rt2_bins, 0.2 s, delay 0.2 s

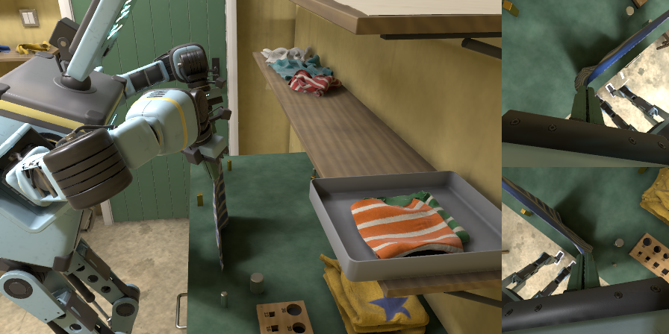R 416 -158 1119, 22 27 -94, 77 -64 0, 2. L 418 129 1116, 21 -27 -94, -79 -61 0, 2. Base. Camera 413 -1032 1600, 10 88 -47, 99 -11 0

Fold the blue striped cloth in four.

0 138 129 125 127 128 126 253 138 127 124 128 128 128 251 128 128 128
